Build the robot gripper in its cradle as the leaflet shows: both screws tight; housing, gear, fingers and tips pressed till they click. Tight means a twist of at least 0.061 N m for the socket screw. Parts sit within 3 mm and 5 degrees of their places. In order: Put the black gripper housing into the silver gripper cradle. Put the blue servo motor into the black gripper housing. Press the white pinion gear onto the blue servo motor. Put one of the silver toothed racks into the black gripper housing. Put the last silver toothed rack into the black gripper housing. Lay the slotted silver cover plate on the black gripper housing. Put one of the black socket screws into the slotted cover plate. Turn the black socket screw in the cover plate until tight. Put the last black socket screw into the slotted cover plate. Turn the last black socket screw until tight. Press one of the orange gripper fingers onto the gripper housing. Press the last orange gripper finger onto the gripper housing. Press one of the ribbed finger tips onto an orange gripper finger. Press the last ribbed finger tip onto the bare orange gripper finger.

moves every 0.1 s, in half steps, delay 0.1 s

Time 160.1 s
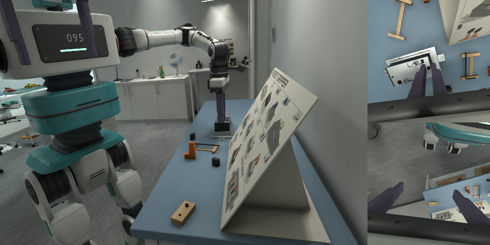C519 R435501372500600500563500578128e381450322 L531574456500600500474500404014e507487524

L498500500500384500500
L500500500500384500500
L500500500500384500500
L500500500502384500500e501492496
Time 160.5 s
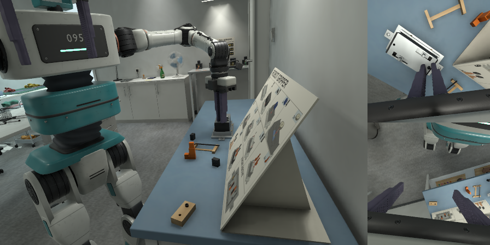C519 R435501372500600500563500578128e381450322 L531574456500600500558500419014e506488525

L500500500502384500500
L501498498500384500500
L498502500500384500500
L500500500500384500500
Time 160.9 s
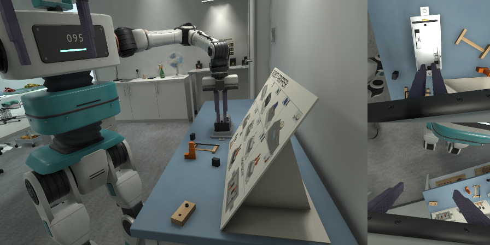C519 R435501372500600500563500578128e381450322 L531573456500600500600500494014e506487524

L500500500500384500500
L500500500500384500500e500494498
L500500500500384500500
L500498500500384500500
